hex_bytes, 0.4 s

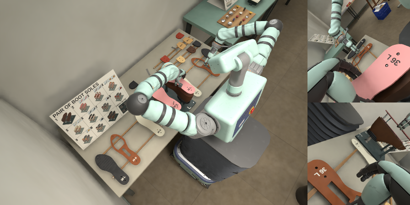R 395 1091 917, 0 100 0, -67 0 -74, 63, tips 13 2 105, 18 77 105, 3 77 105. L 148 950 659, 0 100 1, -66 1 -75, 53, tips 13 -5 104, 18 -70 105, 3 -73 105. Base. Camera 1158, 0 88 47, 100 1 0

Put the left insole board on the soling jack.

80080080080080080036D8008008008008008008008008007F77FD822800800800852800800800800800800800800800800800800
